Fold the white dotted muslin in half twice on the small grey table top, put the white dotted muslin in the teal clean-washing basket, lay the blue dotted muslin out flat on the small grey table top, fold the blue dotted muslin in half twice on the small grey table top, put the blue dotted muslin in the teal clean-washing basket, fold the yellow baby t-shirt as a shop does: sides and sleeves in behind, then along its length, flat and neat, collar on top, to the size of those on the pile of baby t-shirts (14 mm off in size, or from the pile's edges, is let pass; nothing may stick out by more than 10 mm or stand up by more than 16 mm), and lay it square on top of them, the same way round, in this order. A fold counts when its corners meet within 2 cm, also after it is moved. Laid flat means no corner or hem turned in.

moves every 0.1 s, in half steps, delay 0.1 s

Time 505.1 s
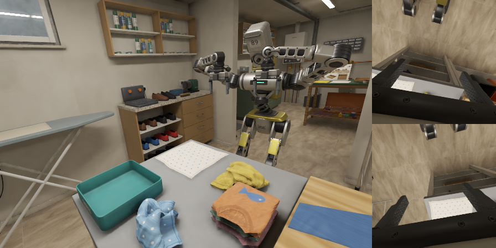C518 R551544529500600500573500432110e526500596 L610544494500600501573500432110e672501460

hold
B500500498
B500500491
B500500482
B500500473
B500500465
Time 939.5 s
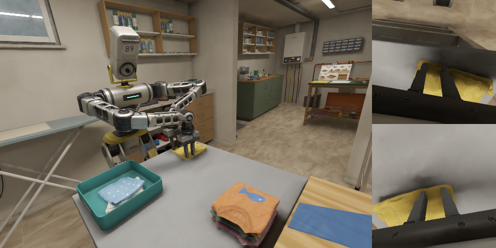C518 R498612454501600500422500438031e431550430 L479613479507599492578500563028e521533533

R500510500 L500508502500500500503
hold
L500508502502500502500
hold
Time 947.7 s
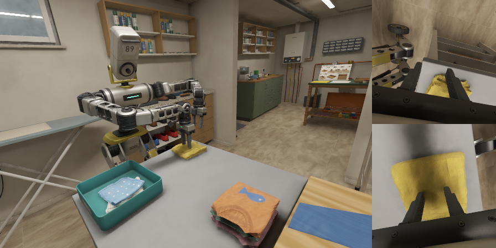C518 R496606473500600500438500578040e434550436 L512595517490599490572500431049e509533593

R508532506
R502532500
R502528502
R502518502
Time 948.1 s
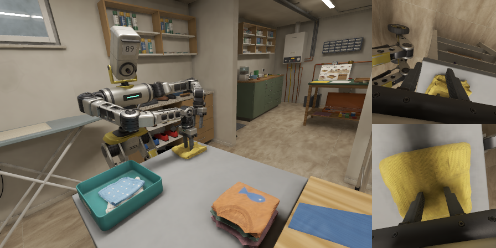C518 R497612474500600500438500578040e435553438 L512595517490599490572500431049e509533593

R500510500
hold
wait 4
R500496500
R500482500
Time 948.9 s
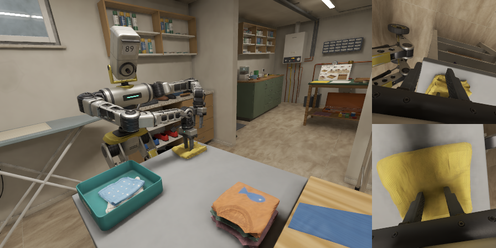C518 R497612474500600500438500578040e435553438 L512595517490599490572500431049e509533593

R498466498 L500500500
R494452494
R488444491
R483444485
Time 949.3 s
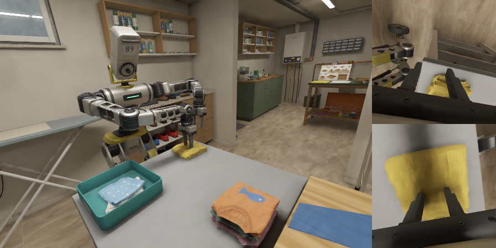C518 R496604473500600500438500578040e434549435 L512595517490599490572500431049e509533593

R477448479
R471456475e480476463
R469460473
R469464473
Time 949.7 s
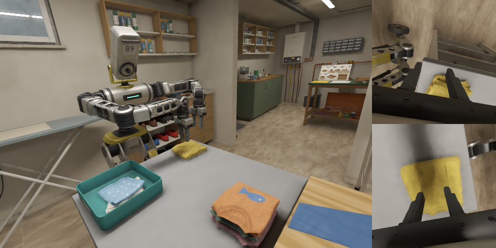C518 R491593468500600500438500578040e430544428 L512595517490599490572500431049e509533593

R475470477
R481480483
R490490490
hold
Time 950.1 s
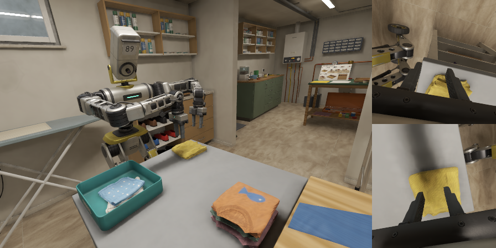C518 R486588464500600500438500578040e427542423 L512595517490599490572500431049e509533593

hold
hold
R491498484 L502494490500500500503
R478494465500498500503 L501488478500500500505
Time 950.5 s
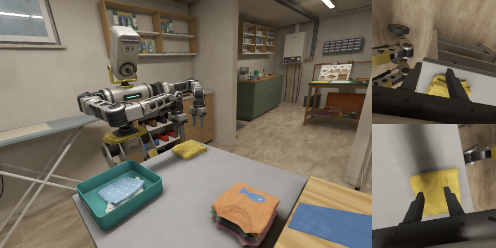C518 R485587463500600500438500578040e426542422 L512594516490599490572500431052e510532593

R466492445 L500484464e520480463
R457490434500496500503 L500480454
R453490426 L498478450
R449492422500496500500 L496480448500500500504
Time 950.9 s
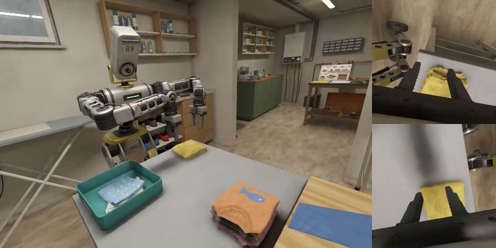C518 R476585449500600500436501577046e416542412 L512590507490599490573500431054e515528584

R446492420e428494451 L492482446
R446494420500496502504e428492457 L490484444
R445496422500496502500 L486488445
R443496424500496500500 L482490445500500500505
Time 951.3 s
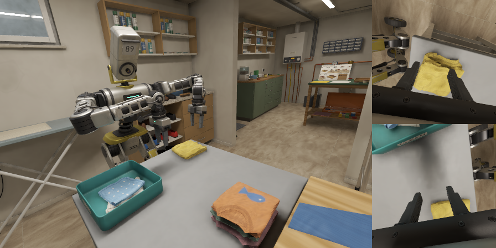C518 R465584432500600500434500575050e400541403 L510587495490599490572500431058e519524572

R441498425500496500500 L478492445
R441500427500496502505 L475494443e509482440
R441502427500496502500 L473498441e507484438
R441502427500496500500 L471498441498500500504e503484436
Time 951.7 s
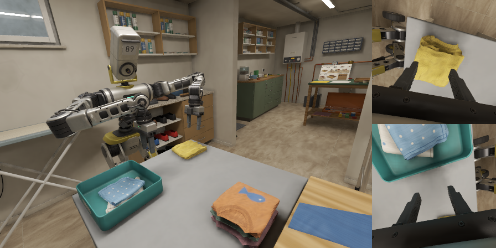C518 R452584416500600500431500573055e383542398 L504585483490599491572501431063e521521558

R439502427500496500500 L465498439e501488434
R439502429498496500504 L463496440
R441502431498496500500 L461498440
R445504436500496500500 L463498444500500500503
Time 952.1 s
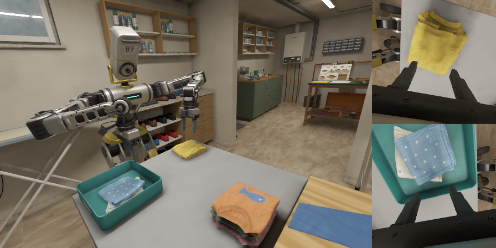C518 R438584401500600500429501571059e367541397 L497585470490599490572500431067e521519544

R454504448 L468500453
R466504461500498502500 L474500465
R483500479 L487500483
R494500492 L496500494
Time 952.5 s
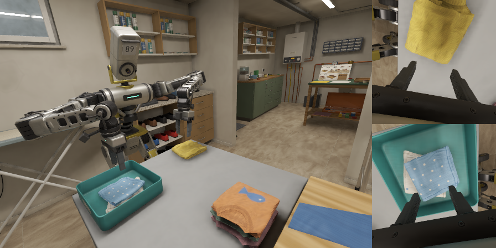C518 R430585392500600500428500569059e360541398 L491585462490599490572500431070e519518535

L500500500
hold
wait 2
B500500502
B499500506
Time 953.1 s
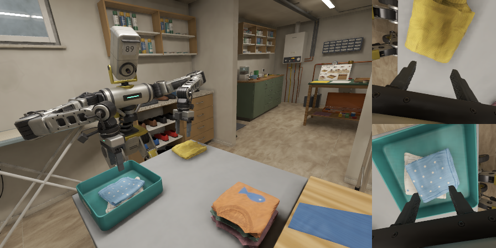C518 R431585392500600500428500569059e360541398 L491585463490599490573500431070e519518535

B498500513
B497500520
R502500502 B497500527
B496500533
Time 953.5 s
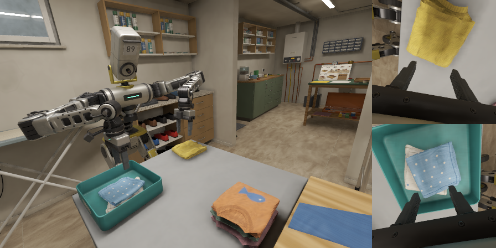C518 R437585395500600500424500565059e366541396 L493585468491599490576500435070e517518543

R502500500 B495500539
L500500502 B494500546
B493499552
B492499557
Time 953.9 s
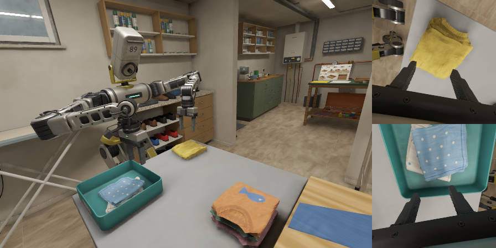C518 R452585403500600500416500554059e381541394 L498585483492599488584500446070e511518560

B492500561
B491500566
R502500502 L502500502 B491499571
R500500502500498498500 B490499574
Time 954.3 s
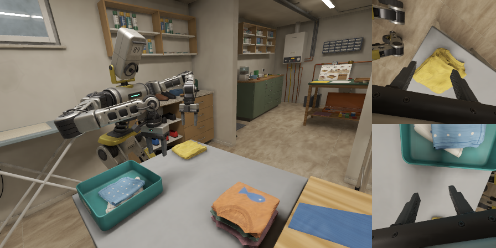C518 R471585418500600500407500537059e403541395 L500585505495599487593500464070e498518583

R500500500 B490499577
B489500580
B489499583
B489499584
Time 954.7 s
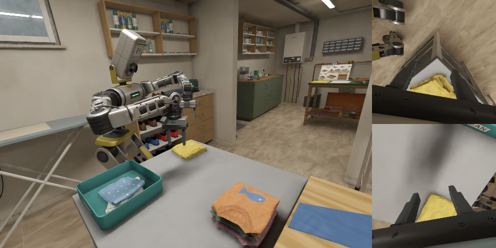C518 R489585440500600500401500513059e429541402 L497585532498599486599500487070e477518608

R500500500 B489499585
B489499585
B489499585
B489499584
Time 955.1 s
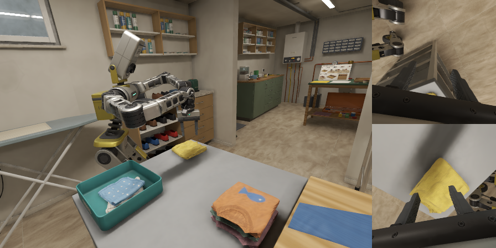C518 R503585468500600500401500487059e454541416 L487585559501599486599500513070e448518627

B489499583
B489499581
B490500579
B490500576
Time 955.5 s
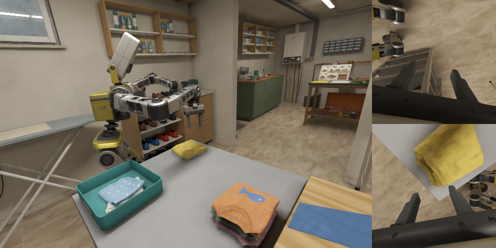C518 R509585498500600500407500464059e474541435 L471585582505599487593500536070e417518638

B490499573
B491499569
L500500498 B492499565
B492500560
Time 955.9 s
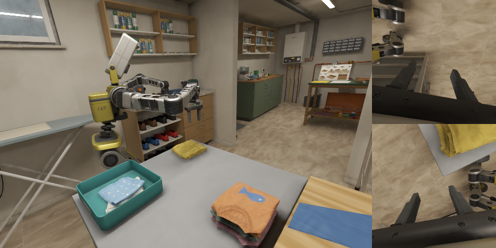C518 R508585523500600500417500445059e487541455 L453585598507599488583500555070e389518641

B493500555
B494500549
R500500498 B494500543
B495500537
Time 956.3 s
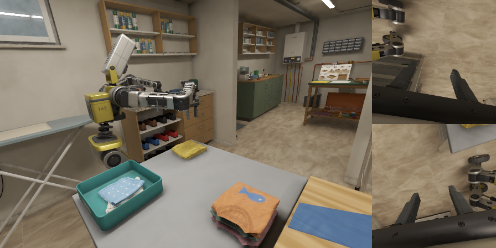C518 R503585543500600500427500432059e493541471 L437585607509599490573500568070e368518640

B496500531
R502500500500502500500 L502500500 B497500524
B497500517
R500500498 L502500498 B498500511
